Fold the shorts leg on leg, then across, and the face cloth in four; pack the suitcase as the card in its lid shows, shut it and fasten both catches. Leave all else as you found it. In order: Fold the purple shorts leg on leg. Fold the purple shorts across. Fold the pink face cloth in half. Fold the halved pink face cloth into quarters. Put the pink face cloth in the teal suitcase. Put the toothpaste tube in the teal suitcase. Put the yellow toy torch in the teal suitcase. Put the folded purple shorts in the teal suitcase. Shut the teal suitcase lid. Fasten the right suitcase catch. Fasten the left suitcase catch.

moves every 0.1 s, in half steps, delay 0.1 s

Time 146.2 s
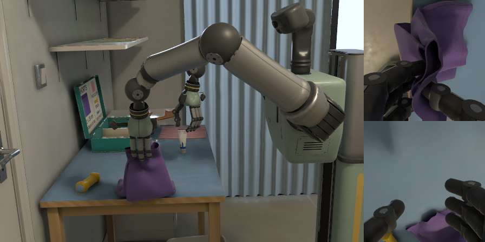C514 R501598624478598500580517442046t500467645i523532647m500532646r477532647e559519685 L466602550499596527500473596001t500503642i523496645m500484649r477497644e525511480

R468508469502488498500i500499500m500499500r500499500e463482463
R466510467502486498500t500501500i500498500m500498500r500498500
R466510465502486498500t500504500
R464512465503486496500t500501500
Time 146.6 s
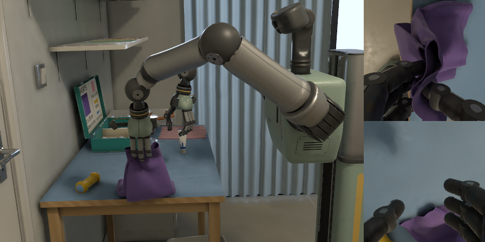C514 R493601617481598500585517450045t500468645i523531647m500531647r477531647e550516677 L466602550499596527500473596001t500503642i523496645m500484649r477497644e525511480

R464512467503486496500t500503500i500498500m500498500r500498500
R462512465503486496500t500501500
R462514465503486496500t500503500r500498500
R462516465503484496500t500501500i500499500m500499500
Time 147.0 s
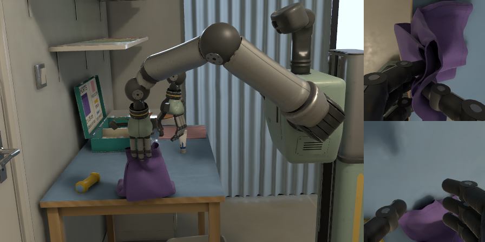C514 R484604610484599500591514460041t500470645i523529647m500529647r477529647e541515668 L466602550499596527500473596001t500503642i523496645m500484649r477497644e525511480

R462516467502484498500
R462516465503486496500i500499500m500499500r500499500
R461518462501486494500i500499500m500499500e463504445
R459518462501484494500t500501500i500498500m500498500r500499500
